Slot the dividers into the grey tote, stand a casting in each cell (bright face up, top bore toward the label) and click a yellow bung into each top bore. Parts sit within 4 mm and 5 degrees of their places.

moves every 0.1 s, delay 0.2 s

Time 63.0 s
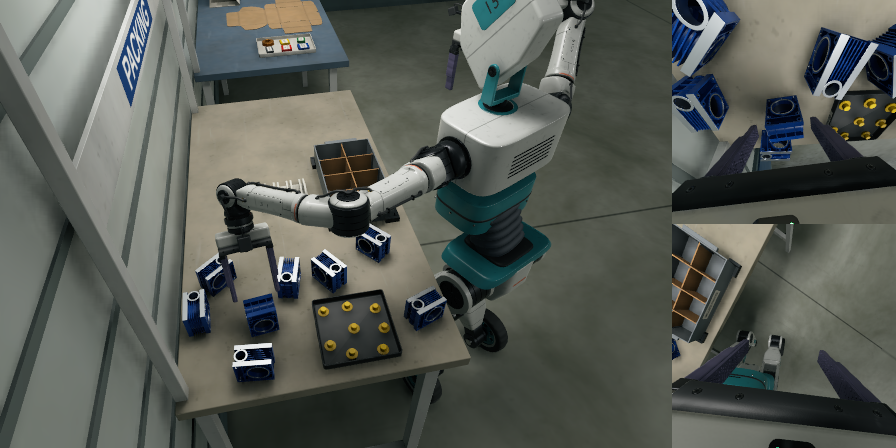C544 R609686599500600500581500559128e682631606 L454741426516586452595500531097e511672428

L500510500488501496500
L501514498492501497500
L501509497
L500503499
hold
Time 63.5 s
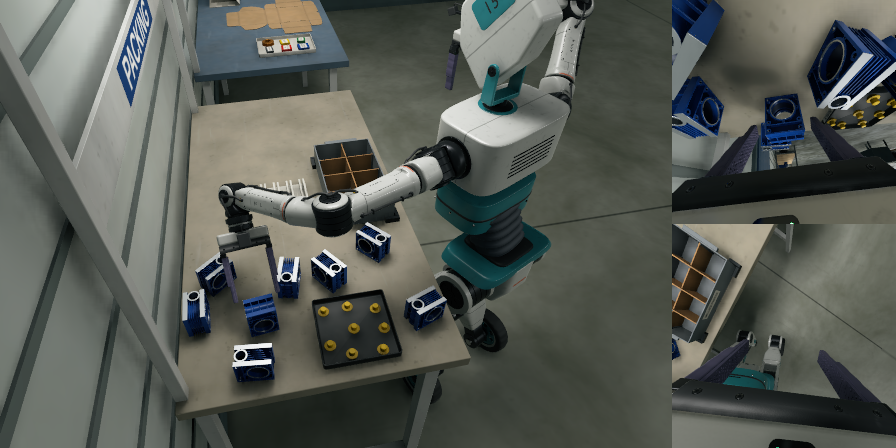C544 R609686599500600500581500559128e682631606 L453745427522571433595500531097e503681436

hold
L503508492
L506515484
L506516483
L505515486
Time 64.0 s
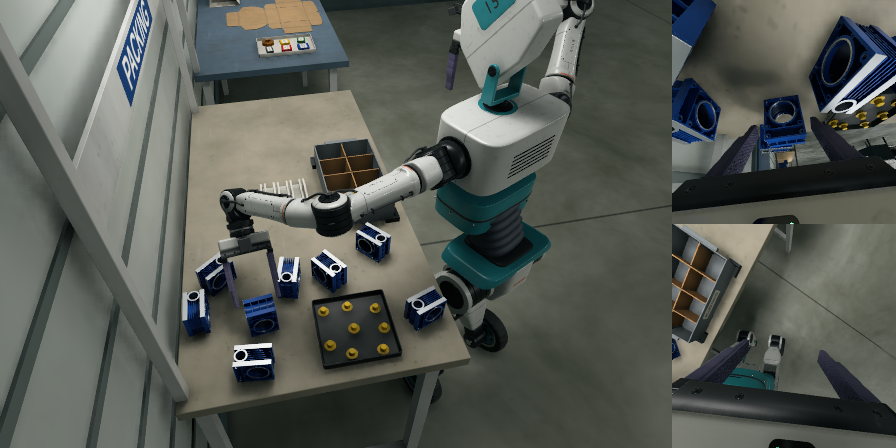C544 R609686599500600500581500559128e682631606 L454749424522571433595500531097e503680436

L503511490
L502506494500500500460
L501502498500500501460
L501500499500500500460
L500500500500500500460
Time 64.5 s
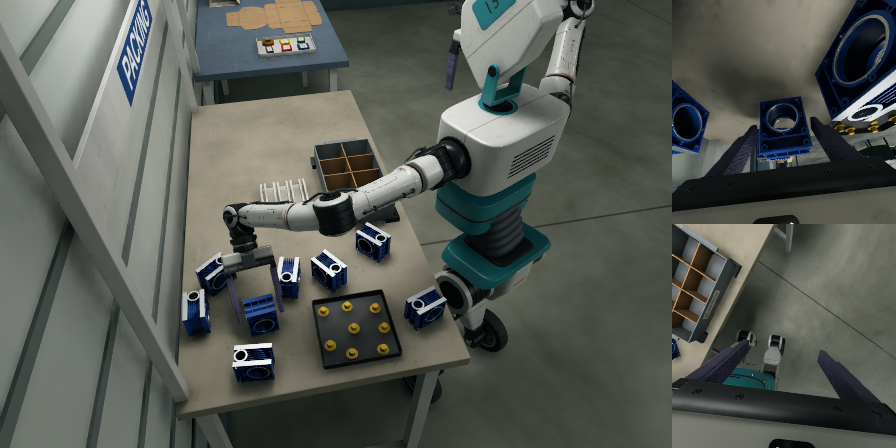C544 R609686599500600500581500559128e682631606 L456754418522571433595500531082e505678434

L500500500500500500490
L500500500500500500490
L500499500500500500490
L500494500
L500488500501500500500
L500484500506500502500
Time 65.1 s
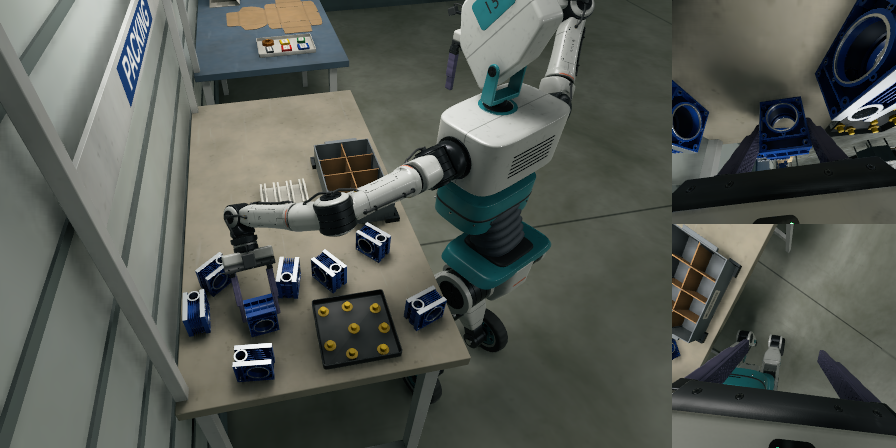C544 R609686599500600500581500559128e682631606 L456754418522571433595500531075e505678434

L500483500512500504500
L500489500517500506500
L500498500521499507500
L500503500523499508500
L500504500524500509500
